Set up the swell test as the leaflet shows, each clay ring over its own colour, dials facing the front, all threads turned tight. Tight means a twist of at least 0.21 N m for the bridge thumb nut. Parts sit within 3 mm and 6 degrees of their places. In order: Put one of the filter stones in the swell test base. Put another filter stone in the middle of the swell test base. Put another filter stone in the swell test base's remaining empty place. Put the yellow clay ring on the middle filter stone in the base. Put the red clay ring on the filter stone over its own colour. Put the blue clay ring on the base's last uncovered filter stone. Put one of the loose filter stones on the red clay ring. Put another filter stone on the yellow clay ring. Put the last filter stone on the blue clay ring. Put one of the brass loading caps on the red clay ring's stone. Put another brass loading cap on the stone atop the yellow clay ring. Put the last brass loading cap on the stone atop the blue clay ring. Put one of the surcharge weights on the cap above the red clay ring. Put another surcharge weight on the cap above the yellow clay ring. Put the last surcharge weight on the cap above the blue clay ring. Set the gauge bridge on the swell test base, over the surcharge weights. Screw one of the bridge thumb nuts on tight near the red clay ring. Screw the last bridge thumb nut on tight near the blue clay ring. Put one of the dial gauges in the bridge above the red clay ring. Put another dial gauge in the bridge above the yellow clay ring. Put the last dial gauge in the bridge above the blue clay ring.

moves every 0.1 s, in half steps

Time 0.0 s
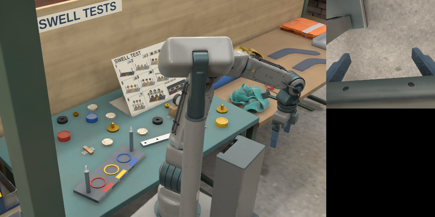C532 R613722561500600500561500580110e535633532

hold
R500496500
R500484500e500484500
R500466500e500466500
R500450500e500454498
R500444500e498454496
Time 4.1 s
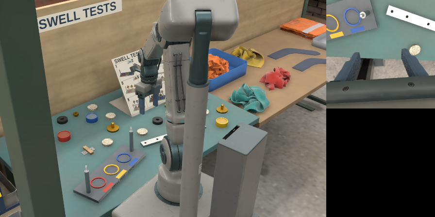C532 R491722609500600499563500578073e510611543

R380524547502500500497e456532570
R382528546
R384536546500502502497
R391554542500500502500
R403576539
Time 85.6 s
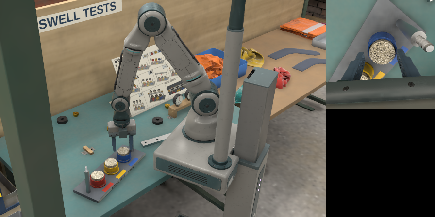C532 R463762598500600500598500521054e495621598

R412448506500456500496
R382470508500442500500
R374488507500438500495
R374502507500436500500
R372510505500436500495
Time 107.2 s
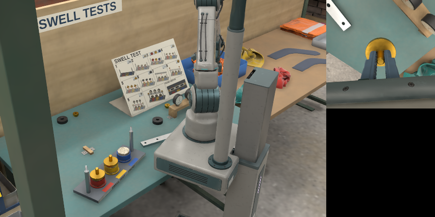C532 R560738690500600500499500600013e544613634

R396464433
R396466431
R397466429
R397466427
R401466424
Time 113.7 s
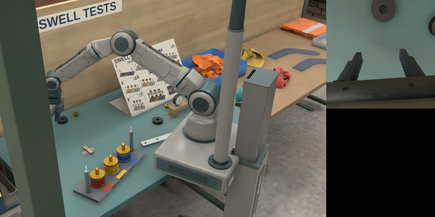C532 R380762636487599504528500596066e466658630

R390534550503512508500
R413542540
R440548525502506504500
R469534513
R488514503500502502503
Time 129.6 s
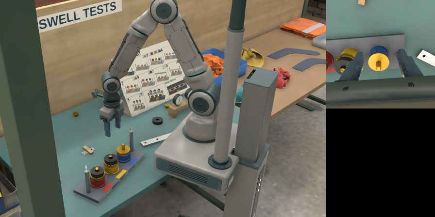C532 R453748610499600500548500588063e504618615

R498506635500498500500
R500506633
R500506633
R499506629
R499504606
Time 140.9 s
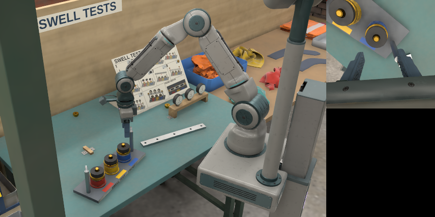C532 R469742602499600501479499598059e536626608

R587472577498486500500
R592508582498484498500e565478532
R593532582500484498500e551492538
R591542580500486500496
R591546578500486500500
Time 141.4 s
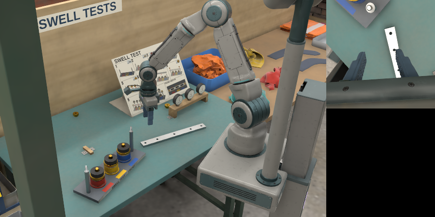C532 R492743622499600500466499594053e552621615

R591550580500484500497
R589556579502484498500
R585562575502486498500
R574576566500488500500
R563586557500490500500
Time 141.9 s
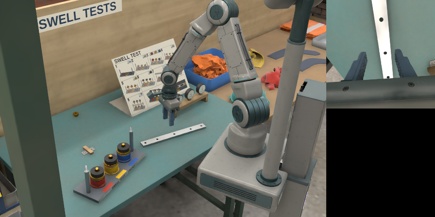C532 R513758640500600500455500589050e558625627

R543582538500494500500
R522568518502496500500
R506540505
hold
hold
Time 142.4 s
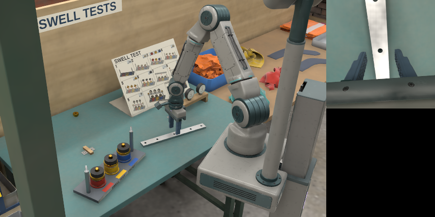C532 R519772646500600501451499587050e552633635

hold
hold
R500514500
R500530500
R498538498
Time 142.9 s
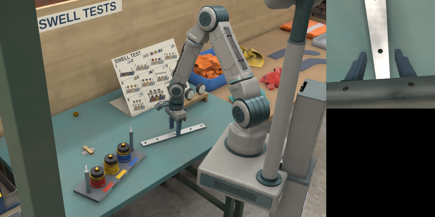C532 R520775646500600501452499588050e550634636

R498534500
R500520500
hold
R500500500
R500500500500500500471
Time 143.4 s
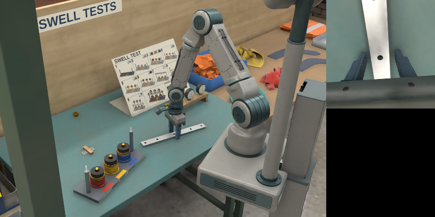C532 R519780646500600501452499587050e546637636

R500500500
hold
hold
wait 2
R500470500
R498436498
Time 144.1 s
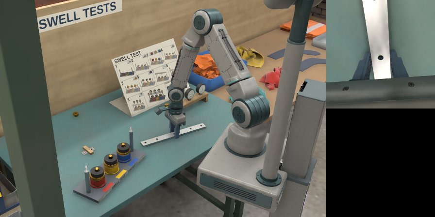C532 R519778645500600501452499587032e547636636

R495398494
R491378487500498500500
R480372480500494500500
R471374470498492500500
R456386456498488500500
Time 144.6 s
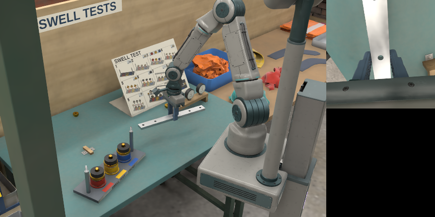C532 R516750642500600501449499586032e565620624

R443398441500486500500
R427422426500482500500
R418442417500482500500e480492474
R412464411498480500500e463506493
R410478408498478500500
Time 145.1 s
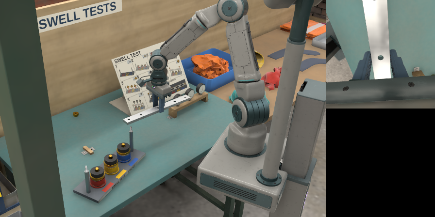C532 R498731624500600501437499578032e564616613

R407484404500476500500
R407484406500478502500
R409484406500478502500
R412486407498478502500
R409490406498478500500
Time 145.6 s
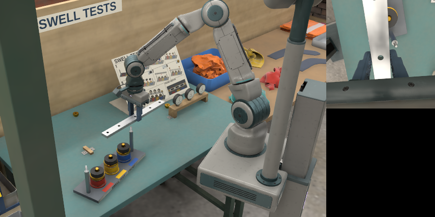C532 R477728602500600501424499565032e547621612

R410498408500478500500
R412520411500480500500
R423540420500482502500e413558488
R447556444500486502500
R473556472
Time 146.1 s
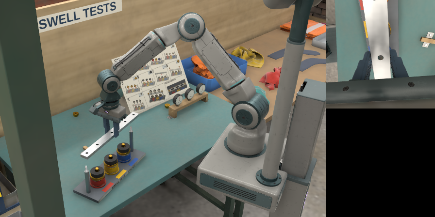C532 R454735579500600501413500550032e526634608

R491536493
R500512500
hold
R502498500
hold
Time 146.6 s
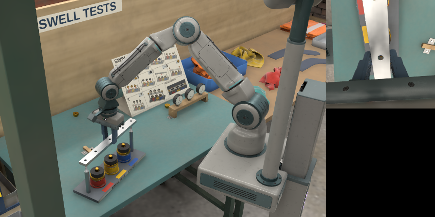C532 R453740578500600501413499549032e523636608

R500504500
R500512500
R502518500
R502516502
R502512502
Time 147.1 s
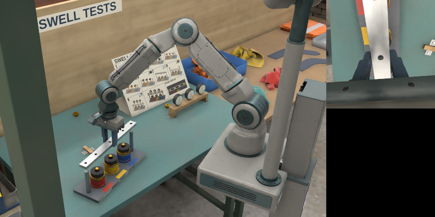C532 R453743578500600501413499549032e522638608

R500508502
R500512500
R500516500
R500520500
R500518500
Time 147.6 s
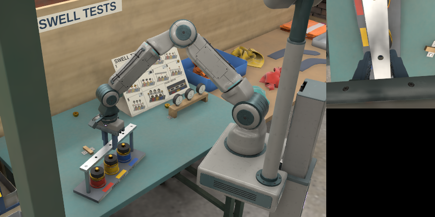C532 R453747578500600501413499549032e520640608

R500514500
R500508500
R502506500500500500510
hold
hold
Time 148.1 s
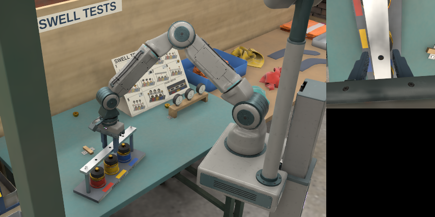C532 R453750578500600501413499549042e519641608

hold
hold
hold
R498470504
R495440514
R486428549
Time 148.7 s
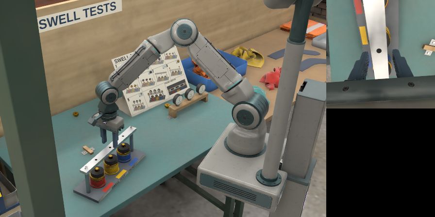C532 R453742580500600501413499549042e521638608

R480444590
R472472619
R469496627
R469512625
R468516621e495544557
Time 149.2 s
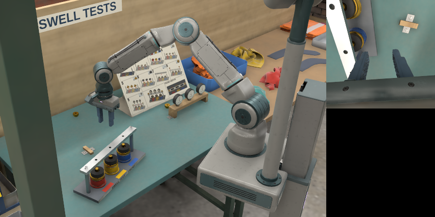C532 R447738606500600501413500549042e525641619

R475514603e494540547
R483510576
R491504537
R497502512
hold
R500500500500500500500
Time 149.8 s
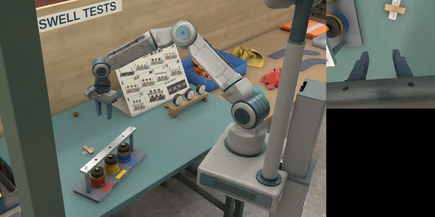C532 R443740623500600501413499549042e524647626

hold
B504500500
B515500500
B532500500
B547500499
B557500499
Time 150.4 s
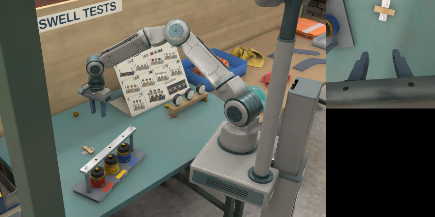C532 R433740627500600501413499549042e514647631

B560500499
B558500499
B550500499
B537500499
B520500500
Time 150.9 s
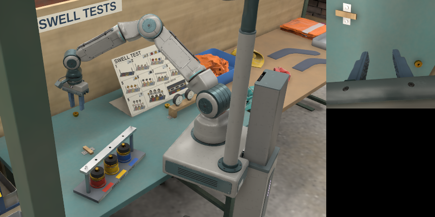C532 R409741641500600501413500550042e491647644

hold
hold
hold
hold
hold
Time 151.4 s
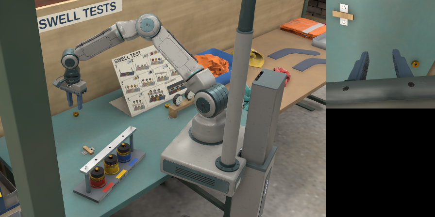C532 R409740641500600501413500549042e490647645

hold
R496506520500514500500
R490516543500530500500
R482526572500548500500
R478534590500560500500
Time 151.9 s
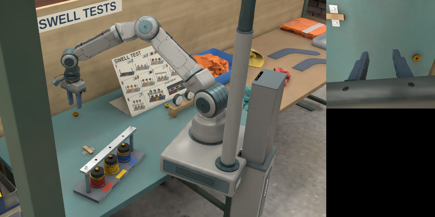C532 R407742647500600501420500561042e488651646

R473538603500570500500
R473542607500574500503
R473548605500572502500
R475558601500568502500
R477572586500558500500
